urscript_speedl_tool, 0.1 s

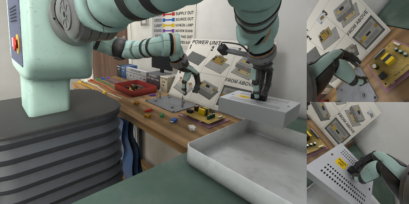R 285 179 588, 0 100 0, 74 0 67, 9, tips 12 28 104, 20 50 105, 5 50 105. L 138 235 829, -2 100 0, -81 -1 -59, 40, tips 12 -13 104, 20 -66 105, 5 -66 106. Base. Camera 1144, 0 32 95, 100 1 0

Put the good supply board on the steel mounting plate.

speedl(in_tool([0.000, 0.000, 0.000, 0.00, 0.00, 0.00]), a=5) # right
rq_move(255) # right
set_thumb([0.000, 0.000, 0.000]) # right
set_index([0.000, 0.000, 0.000]) # right
set_middle([0.000, 0.000, 0.000]) # right
speedl(in_tool([0.217, 0.003, 0.040, 0.00, 0.00, 0.00]), a=5) # left
rq_move(127) # left
set_thumb([0.000, 0.000, 0.000]) # left
set_index([0.000, 0.000, 0.000]) # left
set_middle([0.000, 0.000, 0.000]) # left
set_base([0.000, 0.000, 0.00])
